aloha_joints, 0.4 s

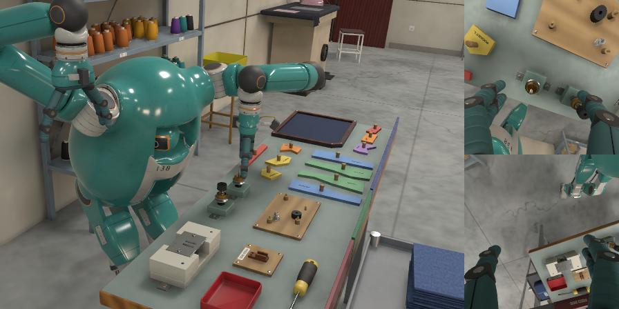R joints 79 139 -26 112 -44 105 109, 285 -419 1126, 0 0 -100, 0 100 0, 126, tips 0 -75 146, 12 74 147, -12 74 147. L joints 121 48 -67 113 -76 96 41, 402 21 953, 0 -1 -100, 60 -80 1, 115, tips 0 67 146, 12 -65 147, -12 -65 147. Torso joints 380. Base. Camera 1158 -962 1495, -58 71 -39, 76 65 6
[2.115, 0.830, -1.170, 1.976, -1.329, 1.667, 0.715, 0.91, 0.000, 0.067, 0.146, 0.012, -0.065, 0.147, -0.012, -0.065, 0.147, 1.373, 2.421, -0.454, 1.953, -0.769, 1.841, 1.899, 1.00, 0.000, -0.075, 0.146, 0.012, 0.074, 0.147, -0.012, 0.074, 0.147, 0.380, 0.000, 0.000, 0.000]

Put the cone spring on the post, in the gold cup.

[2.123, 0.778, -1.192, 1.805, -1.362, 1.680, 0.679, 0.70, 0.000, 0.056, 0.146, 0.012, -0.047, 0.147, -0.012, -0.047, 0.147, 1.373, 2.421, -0.454, 1.952, -0.769, 1.841, 1.899, 1.00, 0.000, -0.075, 0.146, 0.012, 0.074, 0.147, -0.012, 0.074, 0.147, 0.380, 0.000, 0.000, 0.000]
